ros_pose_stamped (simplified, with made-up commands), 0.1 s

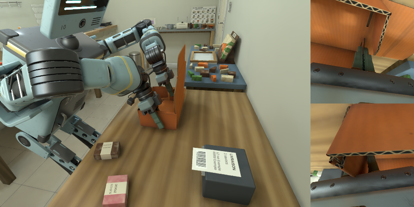R 547 -109 24, 48 -17 -86, 3 98 -17, 22. L 558 117 45, 40 -1 -92, 3 100 0, 2. Base. Camera 660 -635 438, -21 83 -51, 97 22 -5
right_pose: {position: {x: 0.5472, y: -0.1087, z: 0.0244}, orientation: {x: -0.007, y: 0.965, z: -0.088, w: 0.249}}
right_gripper: {position: 0.0216}
left_pose: {position: {x: 0.5583, y: 0.1174, z: 0.0450}, orientation: {x: 0.015, y: 0.979, z: -0.003, w: 0.204}}
left_gripper: {position: 0.0021}
base: {forward: 0.0000, left: 0.0000, turn_left: 0.000}

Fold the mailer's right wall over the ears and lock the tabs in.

right_pose: {position: {x: 0.5500, y: -0.1091, z: 0.0219}, orientation: {x: -0.004, y: 0.961, z: -0.098, w: 0.259}}
right_gripper: {position: 0.0214}
left_pose: {position: {x: 0.5578, y: 0.1163, z: 0.0380}, orientation: {x: 0.020, y: 0.980, z: -0.006, w: 0.200}}
left_gripper: {position: 0.0000}
base: {forward: 0.0001, left: 0.0003, turn_left: 0.000}
